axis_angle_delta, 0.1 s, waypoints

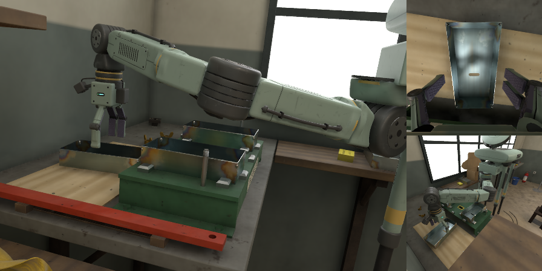R 843 66 71, 0 0 -100, 15 -99 0, 113. Base. Camera 405 762 289, 25 -94 -23, -96 -28 9

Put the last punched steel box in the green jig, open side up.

position: 0.0 0.1 -3.6; rotation: -0.39 -0.81 0.43 0.5
base: 0.0 0.0 0.0
